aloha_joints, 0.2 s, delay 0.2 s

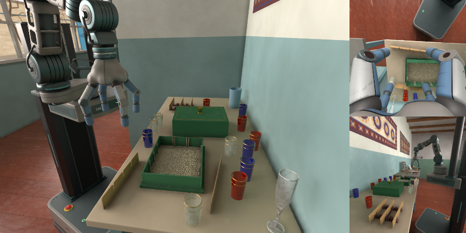R joints 67 -66 10 108 0 62 -74, 476 -163 268, 0 0 -100, 30 95 0, 123, tips 0 -70 158, 72 0 158, 0 72 158, -72 0 158. Torso joints 565. Base. Camera 933 -508 481, -52 76 -39, 83 56 -2
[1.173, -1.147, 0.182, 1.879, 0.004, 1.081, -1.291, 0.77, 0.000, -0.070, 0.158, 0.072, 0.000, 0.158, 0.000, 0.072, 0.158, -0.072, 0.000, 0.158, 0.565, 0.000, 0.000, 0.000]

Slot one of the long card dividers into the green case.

[1.143, -1.145, 0.358, 1.993, 0.003, 0.792, -1.136, 0.55, 0.000, -0.051, 0.158, 0.055, 0.000, 0.158, 0.000, 0.055, 0.158, -0.055, 0.000, 0.158, 0.565, 0.000, 0.000, -0.001]
